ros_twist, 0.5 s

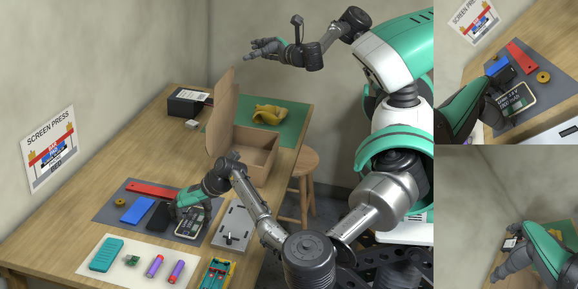R 504 -208 360, 95 3 -30, 4 -100 4, 96, tips 15 -12 123, 21 106 124, 4 106 125, -13 107 122, -28 104 102. L 540 206 19, 0 0 -100, -100 0 0, 57, tips 15 -11 124, 24 -83 126, 6 -83 125, -10 -40 66, -21 -39 60. Base. Camera 195 1113 826, 26 -82 -51, -95 -31 2

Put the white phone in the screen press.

right_twist: {linear: {x: 0.000, y: 0.000, z: 0.000}, angular: {x: 0.00, y: 0.00, z: 0.00}}
right_gripper: {position: 0.096}
right_thumb: {thumb_x: 0.000, thumb_y: 0.000, thumb_z: 0.000}
right_index: {index_x: 0.000, index_y: 0.000, index_z: 0.000}
right_middle: {middle_x: 0.000, middle_y: 0.000, middle_z: 0.000}
right_ring: {ring_x: 0.000, ring_y: 0.000, ring_z: 0.000}
right_little: {little_x: 0.000, little_y: 0.000, little_z: 0.000}
left_twist: {linear: {x: -0.003, y: -0.001, z: 0.043}, angular: {x: 0.00, y: 0.00, z: -0.07}}
left_gripper: {position: 0.039}
left_thumb: {thumb_x: 0.000, thumb_y: -0.019, thumb_z: -0.004}
left_index: {index_x: 0.000, index_y: 0.015, index_z: -0.002}
left_middle: {middle_x: 0.000, middle_y: 0.014, middle_z: -0.003}
left_ring: {ring_x: 0.000, ring_y: 0.000, ring_z: -0.007}
left_little: {little_x: 0.000, little_y: 0.000, little_z: -0.007}
cmd_vel: {linear: {x: 0.000, y: 0.000}, angular: {z: 0.000}}
